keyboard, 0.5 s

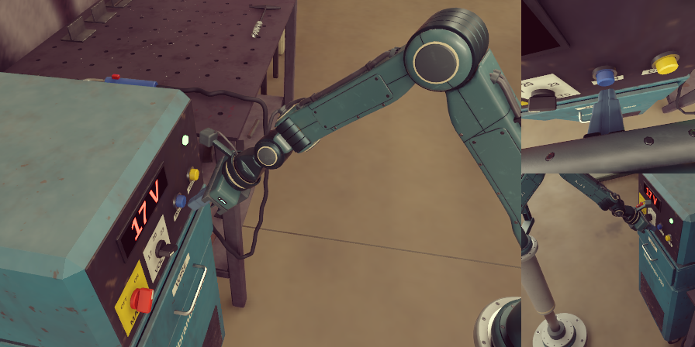R -138 601 591, -69 71 14, 20 0 98, 0. Camera 1554, -1 67 75, 100 2 0

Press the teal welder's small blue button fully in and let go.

> a9 f1 w2
